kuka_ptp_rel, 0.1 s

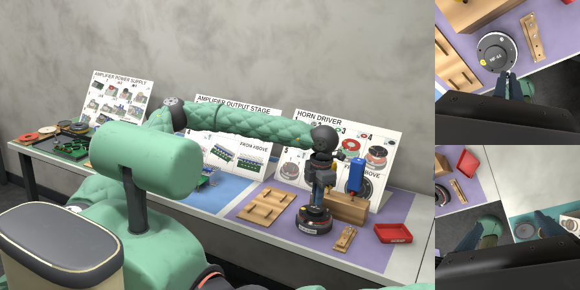R joints 154 65 -132 102 -64 103 -150, 644 -512 336, 0 0 -100, 0 -100 0, 110. L joints 106 16 -94 98 -75 88 -136, 700 -135 127, 0 0 -100, -60 -80 0, 8. Torso joints 454. Camera -435 -539 828, 75 52 -40, 57 -82 0

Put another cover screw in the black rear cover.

L: PTP_REL {A1 -0.47, A2 1.26, A3 -0.53, A4 1.01, A5 -0.69, A6 -0.53, A7 -0.63}
L: GRIP(5.4)
